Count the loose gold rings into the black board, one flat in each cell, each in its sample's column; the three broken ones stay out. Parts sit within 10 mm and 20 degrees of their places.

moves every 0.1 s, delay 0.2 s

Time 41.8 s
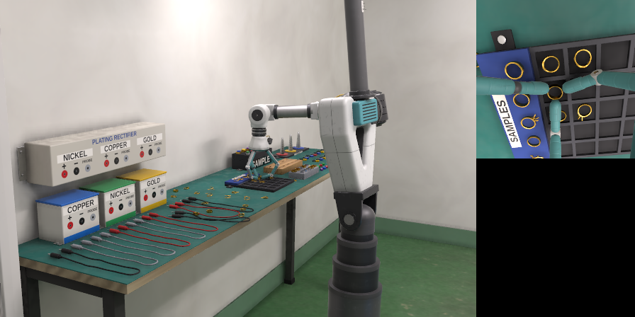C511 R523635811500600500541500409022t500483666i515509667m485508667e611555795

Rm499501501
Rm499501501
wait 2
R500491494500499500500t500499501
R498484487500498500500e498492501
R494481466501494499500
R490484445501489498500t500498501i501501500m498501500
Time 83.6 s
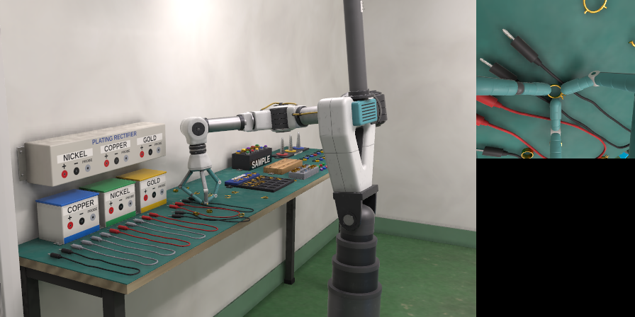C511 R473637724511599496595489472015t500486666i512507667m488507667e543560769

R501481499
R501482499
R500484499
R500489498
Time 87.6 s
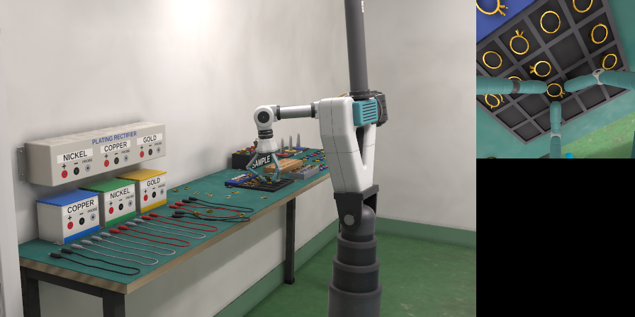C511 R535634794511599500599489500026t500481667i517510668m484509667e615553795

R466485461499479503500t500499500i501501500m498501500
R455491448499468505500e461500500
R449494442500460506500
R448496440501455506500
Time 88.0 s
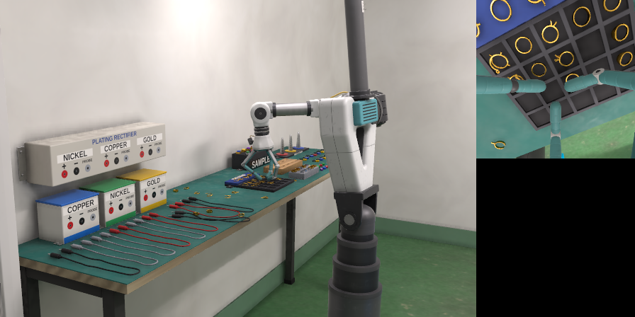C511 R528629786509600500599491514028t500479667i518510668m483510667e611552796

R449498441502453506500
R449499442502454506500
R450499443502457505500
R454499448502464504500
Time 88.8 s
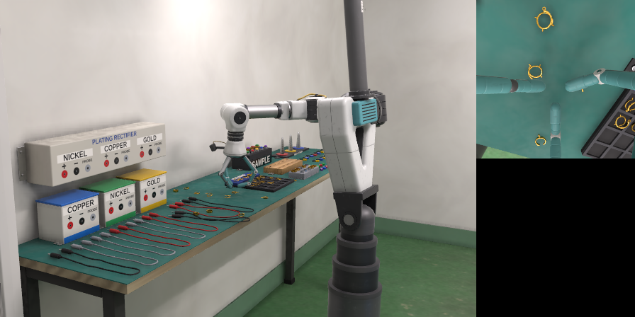C511 R496629752496600506552497585030t500478667i518510668m482510667e579554791

hold
hold
R500499498
hold
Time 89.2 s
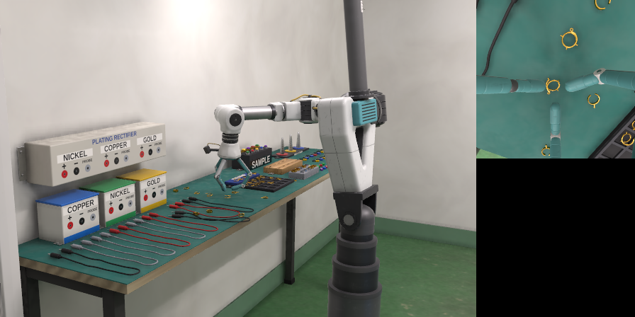C511 R491630747494600506545497589030t500478667i518510668m482510667e572555788

hold
R501504499
R501510499
R501515499
R501516499
R500514499501499500500
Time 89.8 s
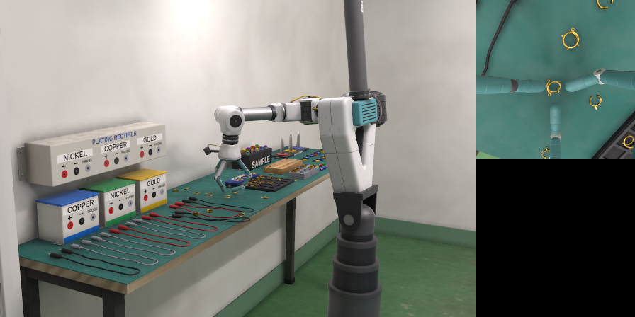C511 R491632747494600506545498589030t500478667i518510668m482510667e572555788

R500510499
R500507498e501500500
hold
hold
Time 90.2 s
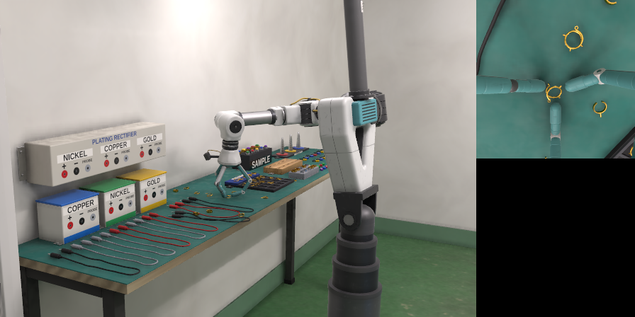C511 R491636747494600506545497589030t500478667i518510668m482510667e572558788

R500500499
hold
Rt500502501i497498500m502499500
Rt500504501i495497500m504498500
Rt500504501m504498500
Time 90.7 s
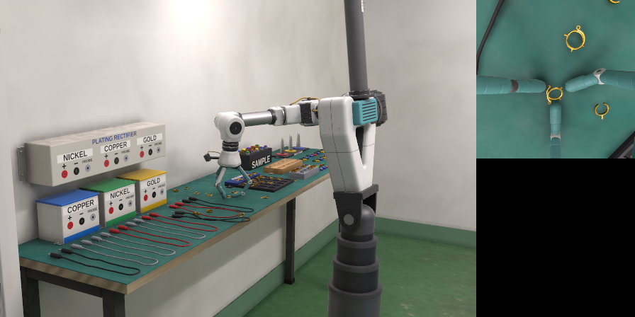C511 R491637747494600506545497589029t500479667i518510668m482510667e572557788

R501500499t500505500i495497500m504498500
Rt500505500m504497500
Rt500502499i497498498m502499499
Rt500502498i497498497m503498497
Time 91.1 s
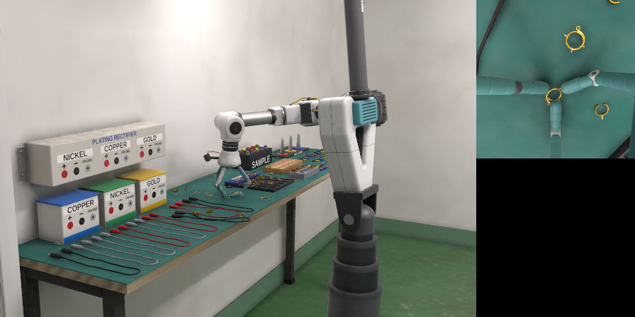C511 R491637747494600506545497589018t500484667i512507668m486508668e572557788

hold
Rt500503499i498498500m503497499
hold
hold
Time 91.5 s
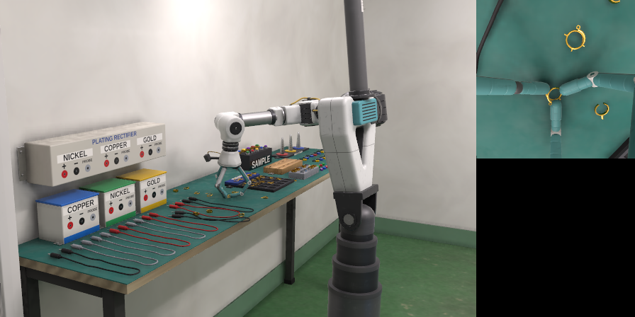C511 R491637747494600506545497589016t500485666i511507666m487508666e572557788

R501492500i498498499
R504485502500501500500t500504499
R514478512500503501500t500503499
R528475523500506500500
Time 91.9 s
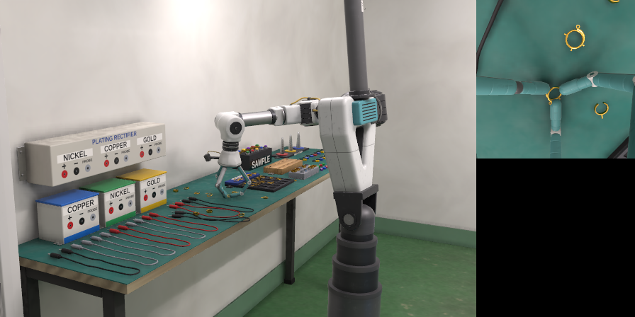C511 R492636747494600506545497589016t500485667i511506667m487508667e572557788

R545480539500511500500
R557487549500516500500
R563494554500518500500
R562499553500518500500
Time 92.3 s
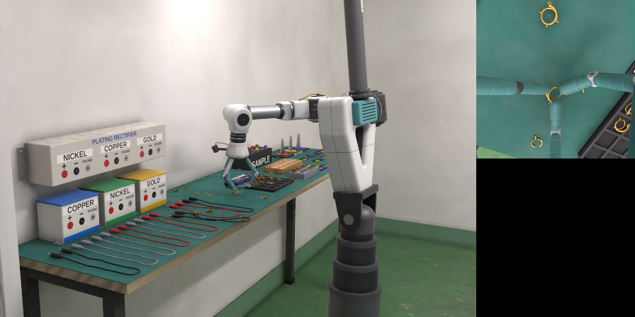C511 R501630756494600507551497586016t500485667i511507668m487507668e581554791

R554504546500515499500
R544508537500511499500
R528512524
R515513513t500502499i499498499m502498499
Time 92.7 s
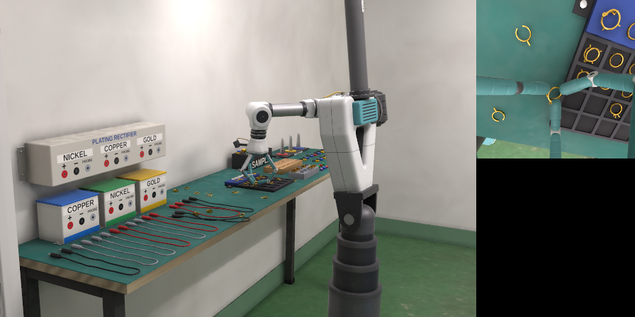C511 R520630773495600508567498575016t500485667i511507668m487507668e605552795

R506510504t500501500i500499500m501499500
Rt500499500i501500500m499500500
Rt500498500i501501500m499501500
Rt500498500i502501500m498501500
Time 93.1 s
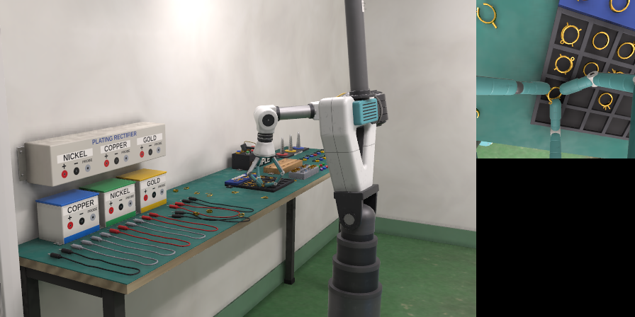C511 R525634777496600508569497572016t500485667i511507668m487507668e613553795

Rt500497500i503502500m497502500
Rt500495500i507504500m495503500
Rt500493500m494504500
Rt500493501m496502500
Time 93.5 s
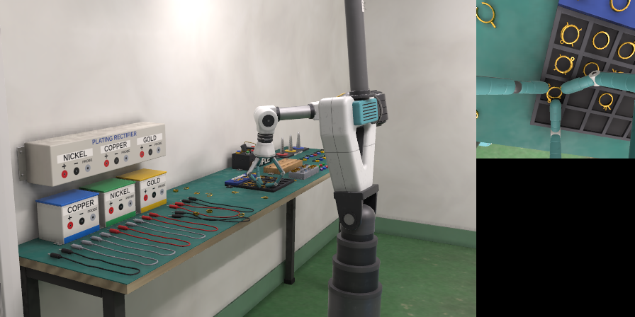C511 R525634778496600508569497572021t500483667i514508668m485509668e613553795

Rt500495501
hold
hold
Rt500500499i499499499m501499499
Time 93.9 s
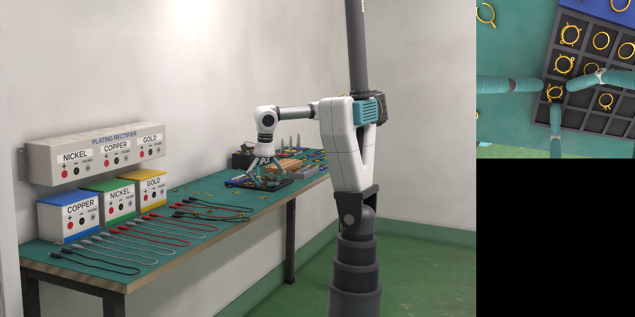C511 R525634777496600508569497572034t500475667i519511668m480511668e613553795

Rt500504498i496497498m504498498
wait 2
Rt500500501i504502501m497502501
R500495497m497502502
R498487494
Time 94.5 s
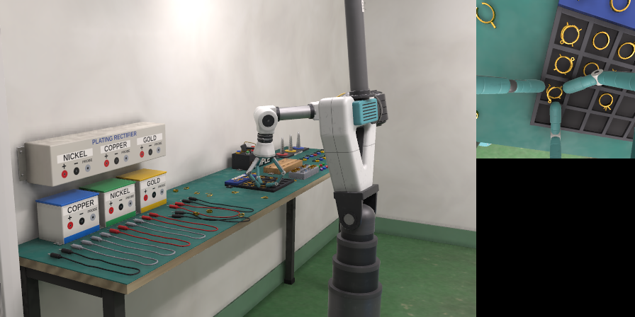C511 R525634778496600508569497572026t500478666i515509666m484509666e613553795

R491483483t500500501e488494501
R480483466e471495501
R469488449499500499500t500501500i499500500m501499500
R461493437t500503498i496498498m504497498
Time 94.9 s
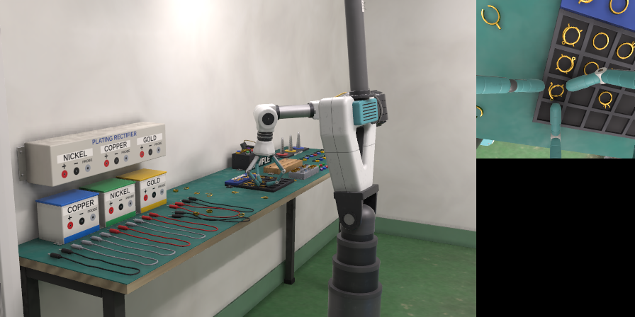C511 R524631776496600508569497572032t500478667i520511667m481511668e612553795

R457496430498500499500t500501500i499500500m501499500
R456498427498500499500t500503499i497498499m503498499
R456498426497500499500t500500501i501500501m499501501
R457499427497500499500e429506476
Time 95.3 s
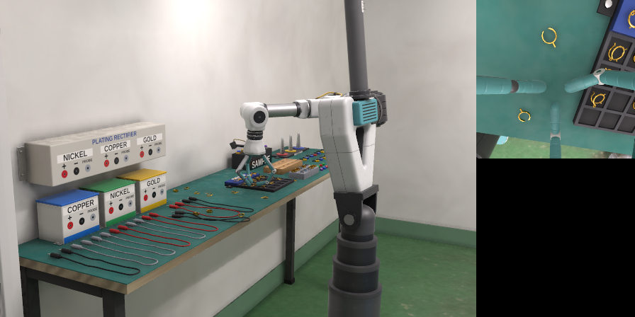C511 R514629759497600507569497572027t500480666i517510666m483509666e595553794

R456499427497500499500i501501501
R457499427497500499500
R457499428
R459499430498500499500
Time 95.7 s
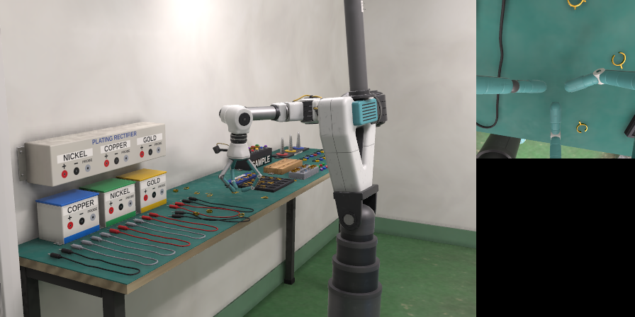C511 R499629736498600504569498572028t500480667i518510667m483510667e571555787

R462499436498500500500
R467499444
R474500455
R480500466
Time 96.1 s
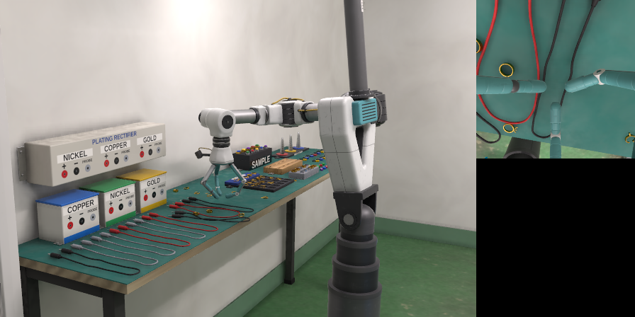C511 R486629713500600502569499572028t500480667i518510667m482510667e549557774

R487500477499500500500
hold
hold
hold
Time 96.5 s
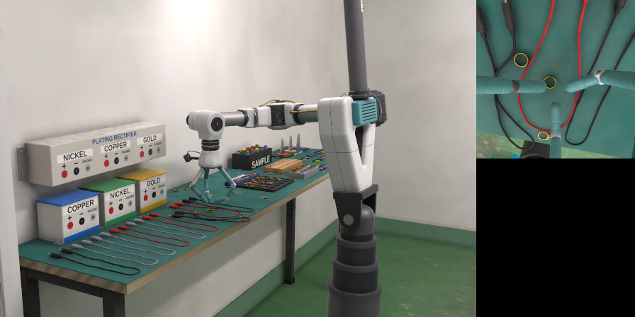C511 R479629701500600501569500572028t500480667i518510667m482510667e540558765

hold
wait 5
R501505499
R501511500
R501516500
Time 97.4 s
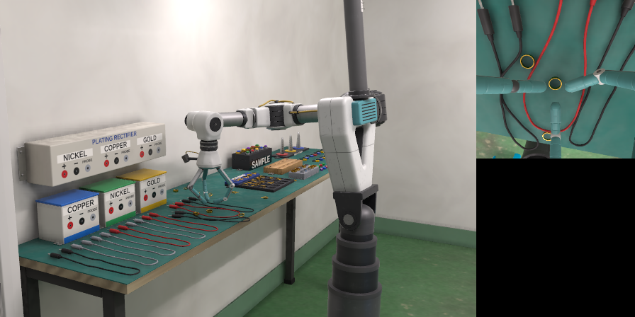C511 R478629700500600500569500572028t500480667i518510667m482510667e539558764

R500516500
R500513499
R500510499
R500507498
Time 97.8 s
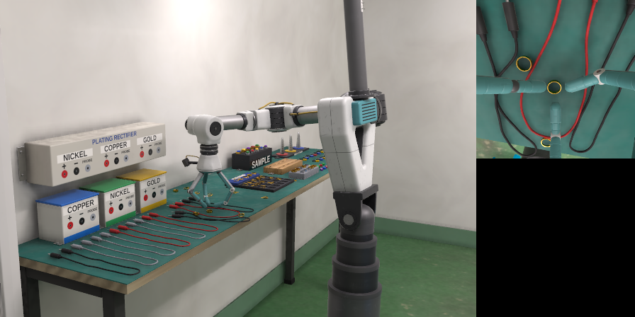C511 R478633700500600500569500572028t500480667i518510667m482510667e539560764

R500504499
R501502499
hold
Rt500503500i498499500m502499500
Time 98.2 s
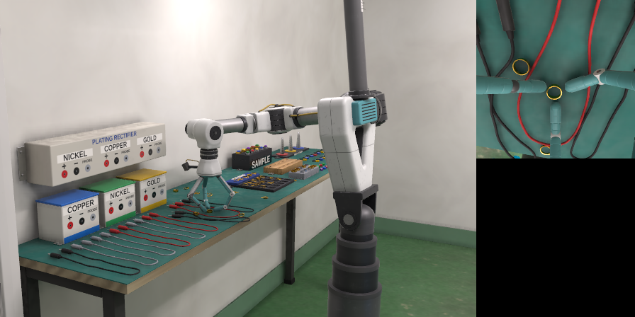C511 R478636700500600500569500572028t500480667i518510667m482510667e540562764

Rt500505500i496498500m504498500
R500499498i496498500
Rt500505500i496498500m504498500
Rt500501500i500499500m501500500
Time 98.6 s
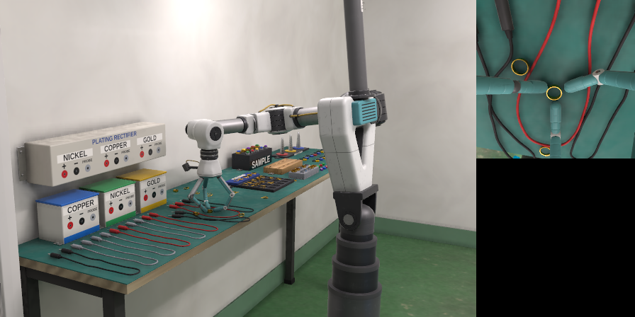C511 R478637700500600500569500572023t500483667i516509667m484509667e540562764

R500499499t500502498i497498498m503498498
Rt500502498
Rt500503498i496498498m504497498
Rt500502500
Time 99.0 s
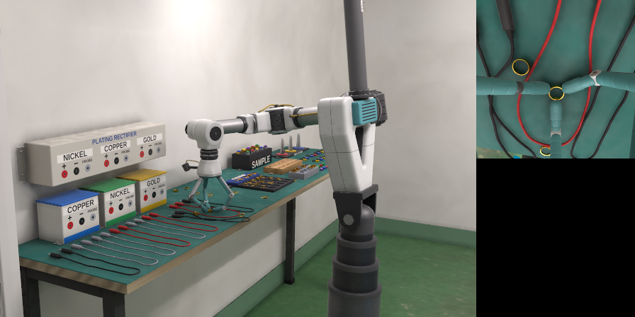C511 R478637700500600500569500572018t500485667i514508667m487508667e540562764

hold
hold
R501494499
R502488502
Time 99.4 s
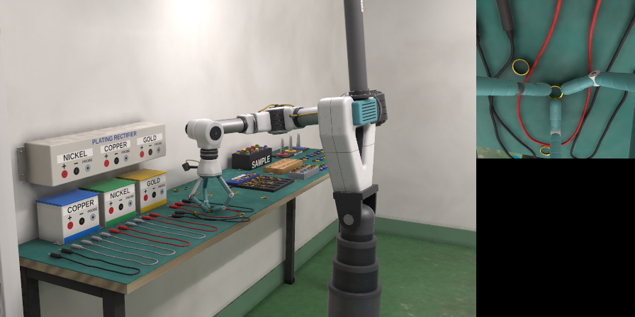C511 R478636700500600500569500572015t500487666i513507666m487507667e540562764

R507481513
R514478526t500502498
R523482544
R530487558
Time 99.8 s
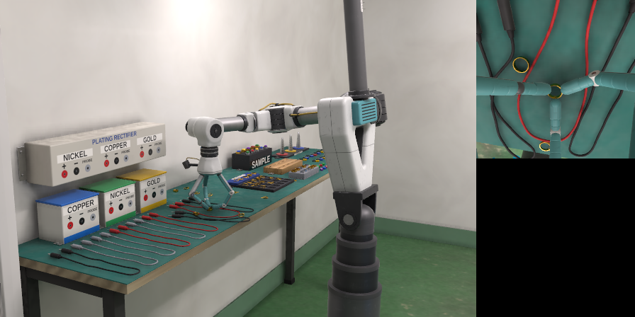C511 R479634701500600500569500572015t500487667i513507666m488507667e540560765

R535492568
R537495573
R538498574
R538499574
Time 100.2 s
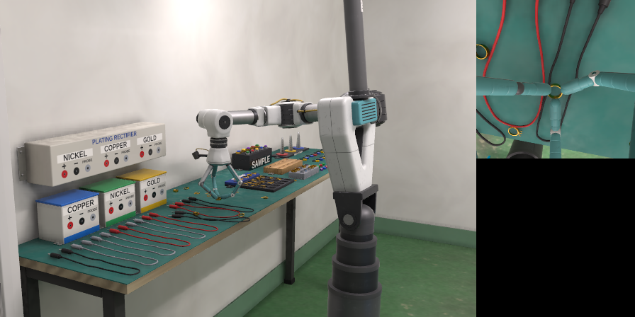C511 R487629717500600500569501572015t500487666i513507666m488507667e553557777

R538499574
R538499574e568492525
R538499574
R538498574i498498500m502499499
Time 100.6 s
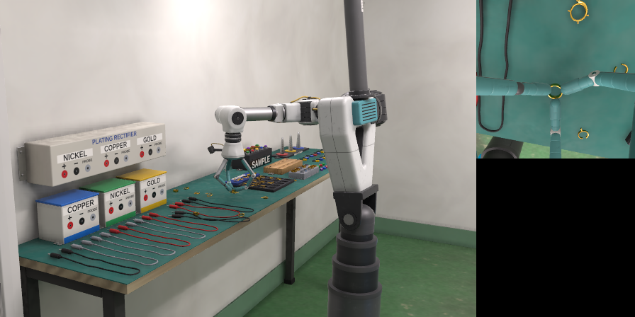C511 R498629742500600500569501572015t500487666i513507666m488507667e574556789

R538498574
R539498574
R539499574
R538499573501500500500
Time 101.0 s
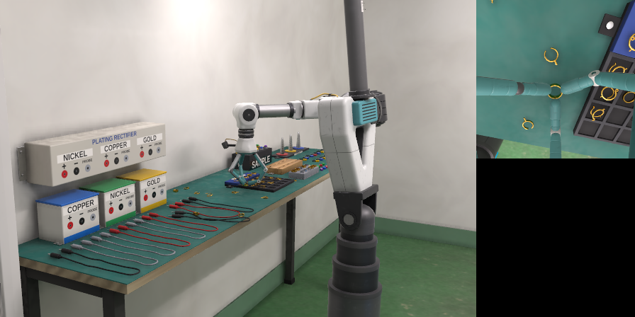C511 R510629766500600500569501572015t500487666i513507667m488507667e595554794

R536500570
R533502564
R528506554e525496499
R522510542
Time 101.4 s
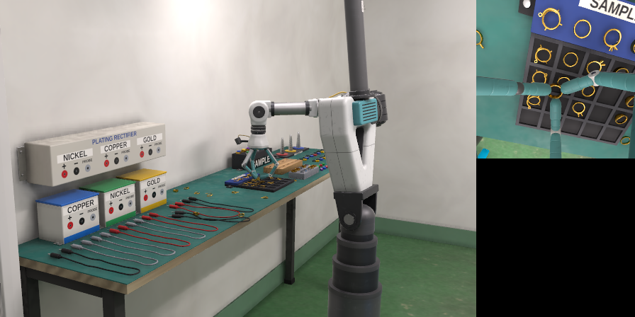C511 R522629790500600500569501572015t500487666i513507667m488507667e612552795

R514512526
R507512513
R503509504t500501500i499499500m501500500
Rt500499500i501500500m499500500
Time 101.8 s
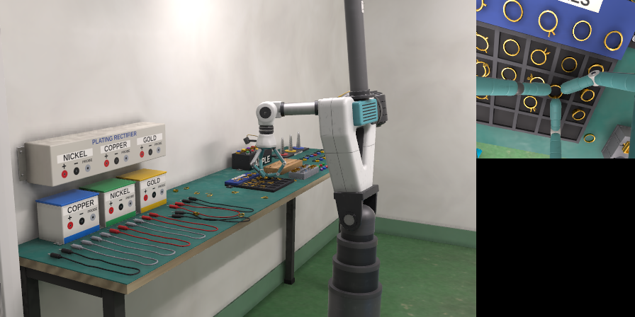C511 R530632805500600500569500572015t500487666i513507667m488507667e619552795

Rt500498500i501501500m499501500
Rt500497500i502502500m498501500
Rt500497500i503502500m497502500
Rt500497500
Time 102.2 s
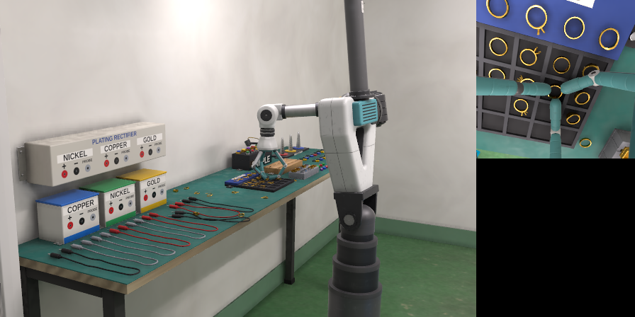C511 R531634807500600500569500572016t500486666i513507667m487507667e619552795

Ri502501500m498501500
hold
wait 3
R499490495
R498483489
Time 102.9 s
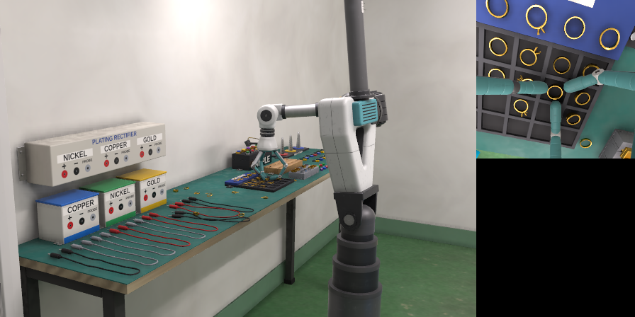C511 R531634807500600500569500572024t500482666i517509667m484509667e619552795

R494480470t500500501
R490484450501499499500t500499501
R485490431t500499501
R482494421502498499500t500499501
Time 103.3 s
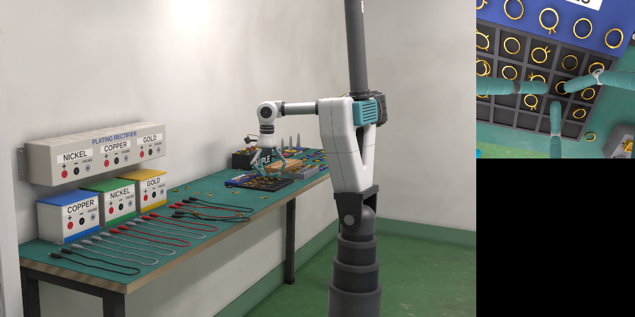C511 R530630802500600500569500572025t500482666i517509667m484509667e619551795

R482497416502498499500m499500501
R482498415502497499500e460503500
R482499415502497499500
R482499415502497498500
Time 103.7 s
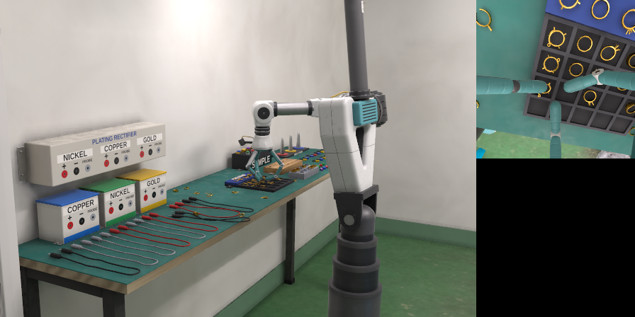C511 R524629778501600503568498574026t500481667i517509667m484509667e612552796

R482499414502497498500
R482499414502497498500
R482499415502497498500
R482499415502497498500e428507477
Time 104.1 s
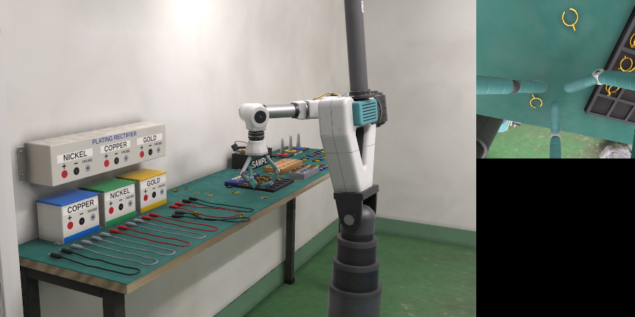C511 R519629751502600506565494576026t500481667i517509667m483509668e595553794

R482499415502497499500e426506470
R482499415502497499500e426505464
R483499416501497499500
R483499420501498499500
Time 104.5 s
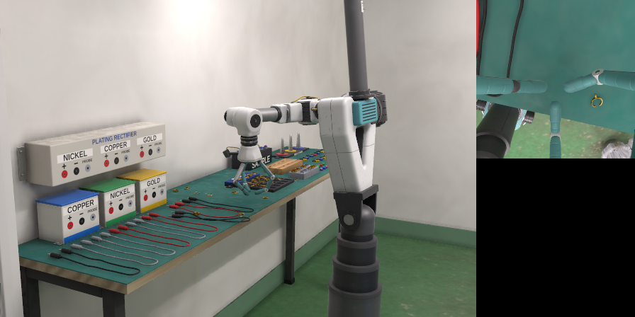C511 R514629728504600508563491577026t500481667i517509667m483509668e571556787

R485500430501498499500
R488500440
R491501454
R494501467
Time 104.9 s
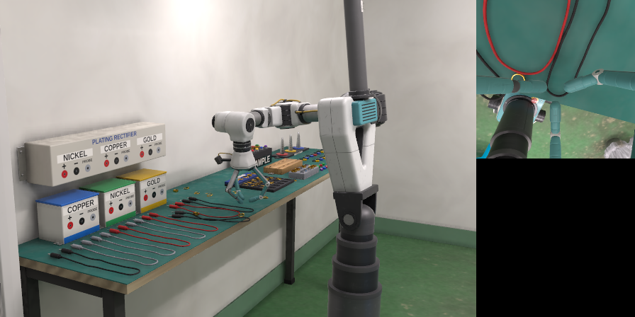C511 R507629700505599510560489579026t500481667i517509667m483509668e548558773

R496501480
hold
hold
hold
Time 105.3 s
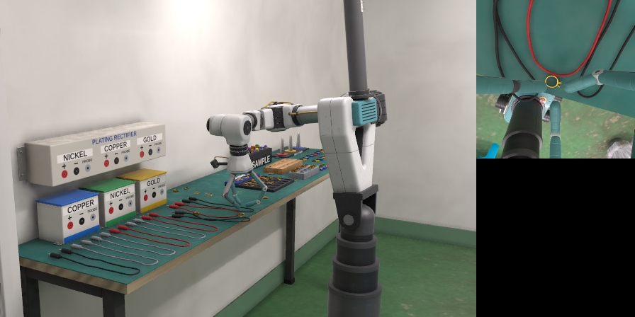C511 R505629690505599510560489579026t500481667i517509667m483509668e538559764

hold
R501505499
R501511500
R501515500
R501516500
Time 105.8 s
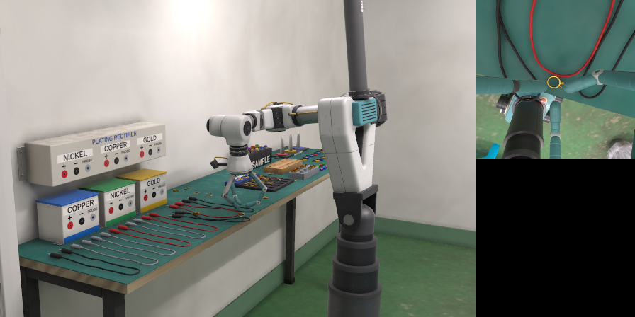C511 R505630690505599510560489579026t500481667i517509667m483509668e538559763

R500514499
R500511499
R500507499
R500504499
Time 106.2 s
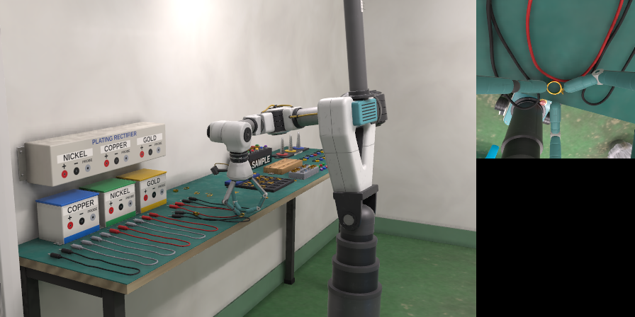C511 R506635690505599510560489579026t500481667i517509667m483509668e539562763

hold
hold
Rt500505500i496498500m505498500
hold
Rt500504500i496498500m505498499
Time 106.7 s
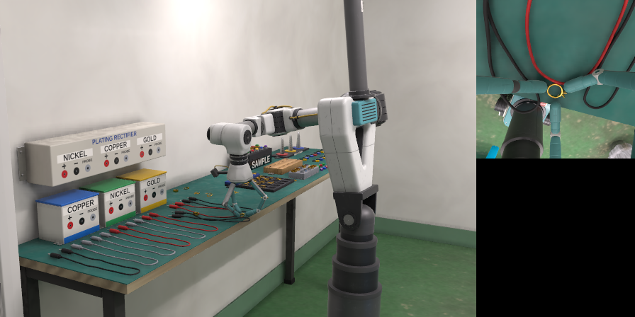C511 R505637690505599510560489579026t500481667i517509667m483509668e539563763

Rm502499499
Rt500503499i496498498m504497498
hold
hold
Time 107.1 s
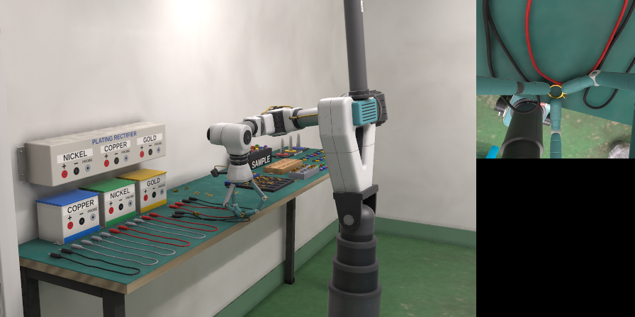C511 R505637690505599510560489579017t500486667i513508668m488507667e539563763

hold
R501498499
R501496499
R500492499
R500488499
R500484499
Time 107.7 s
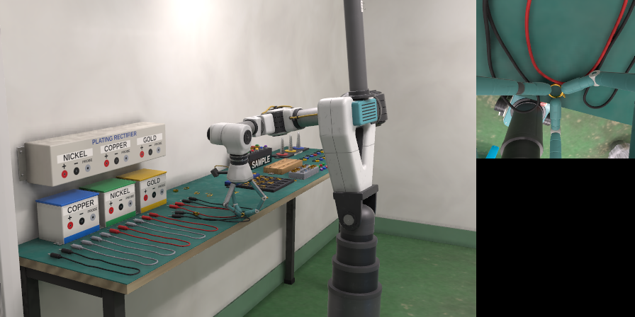C511 R506636690505599510560489579015t500487667i513508667m488507667e539563763

R500482498
R500483498
R500487498
R501492499
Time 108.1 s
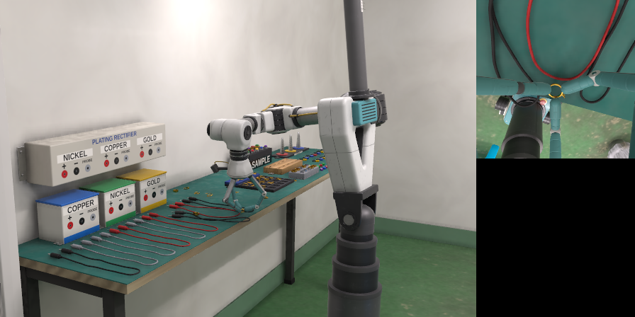C511 R506632690505599510560489579015t500487667i513508667m488507667e539561763

hold
hold
hold
R500499499
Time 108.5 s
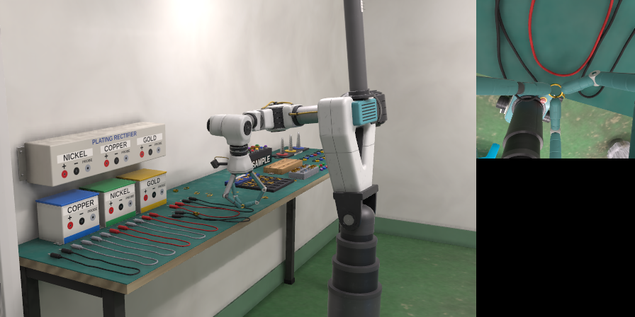C511 R506629690505599510560489579015t500487667i513508667m488507667e538559763

hold
R501498502
R503497508
R508497520500503500500
R514498534500505500500
R520499551500509500500t500503498i497497499
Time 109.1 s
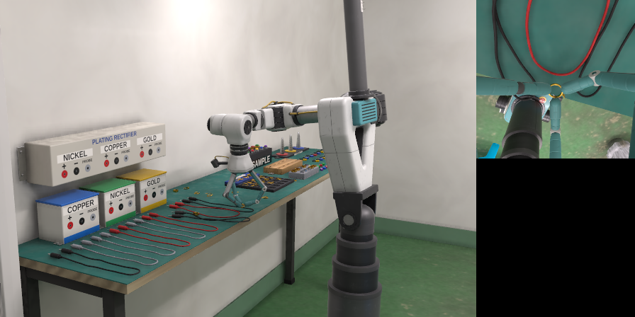C511 R506629692505599510560489579015t500487667i513508667m488507667e539559764

R525499565500513500500
R529499576500517500500
R531499581500519500500
R532499583500521500500
